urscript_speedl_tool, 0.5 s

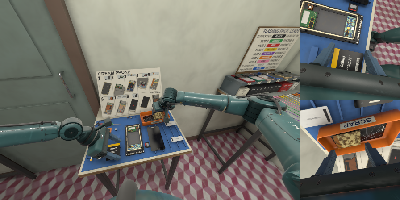R 58 419 465, -14 87 48, -96 0 -27, 69. L -146 442 244, 57 82 11, 20 0 -98, 71. Base. Camera 480, 0 58 82, 100 0 0

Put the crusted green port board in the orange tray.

speedl(in_tool([0.012, 0.014, -0.008, 0.02, 0.00, 0.01]), a=5) # right
rq_move(187) # right
speedl(in_tool([-0.011, 0.000, -0.020, 0.00, 0.00, 0.00]), a=5) # left
rq_move(96) # left
set_base([0.000, 0.000, 0.000])
